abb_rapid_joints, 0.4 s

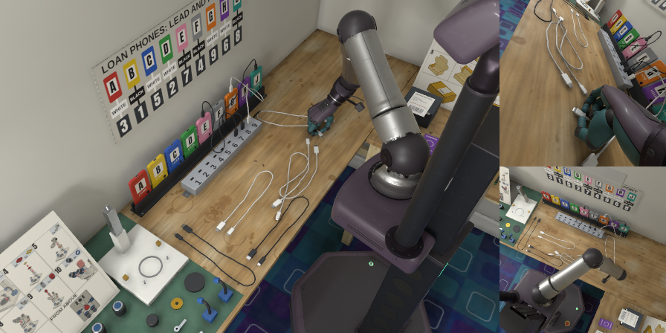R joints 27 63 -20 92 -117 -63 24, 439 -200 -5, 0 0 -100, 36 93 0, 1, tips 18 35 105, 19 58 107, 7 44 71, -10 40 63, -21 39 57. Torso joints 685. Base. Camera -175 811 1168, 45 -47 -76, -72 -69 0
MoveAbsJ [26.8,62.9,-20.1,91.7,-116.6,-63.5,24.0], vmax, fine, tool0;
g_MoveTo 1.2;
Set_thumb [18.0,34.6,105.4];
Set_index [19.2,57.7,106.9];
Set_middle [6.6,43.9,70.9];
Set_ring [-10.0,40.0,62.9];
Set_little [-21.0,38.8,56.8];
Set_torso [684.9];
Set_base [0.0,0.0,0.0];

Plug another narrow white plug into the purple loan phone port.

MoveAbsJ [26.0,59.7,-21.2,93.1,-117.6,-64.8,25.3], vmax, fine, tool0;
g_MoveTo 0.0;
Set_thumb [18.5,40.9,102.4];
Set_index [20.3,51.3,103.5];
Set_middle [6.7,43.9,65.9];
Set_ring [-9.9,41.1,58.1];
Set_little [-20.7,39.6,52.9];
